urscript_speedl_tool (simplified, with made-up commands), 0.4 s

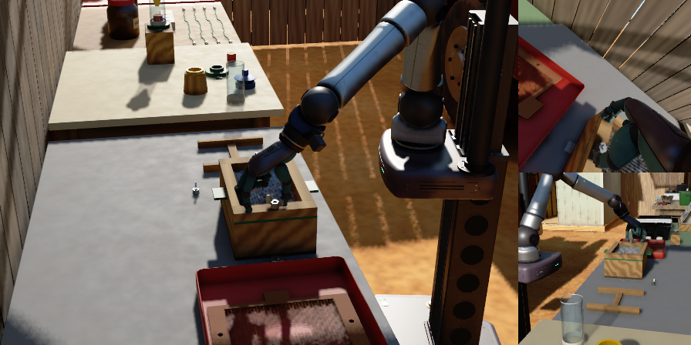R 12 738 1371, 0 100 0, -99 0 -16, 60, tips 9 9 124, 24 84 126, 6 84 125, -10 40 66, -22 39 59. Base. Camera 870, 0 44 90, 100 0 0

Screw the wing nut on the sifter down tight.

speedl(in_tool([-0.018, 0.065, -0.001, 0.00, 0.00, 0.00]), a=5)
rq_move(107)
set_thumb([0.015, 0.000, 0.002])
set_index([0.000, 0.000, 0.000])
set_middle([0.000, 0.000, 0.000])
set_ring([0.000, 0.000, 0.000])
set_little([0.000, 0.000, 0.000])
set_base([0.000, 0.000, 0.000])
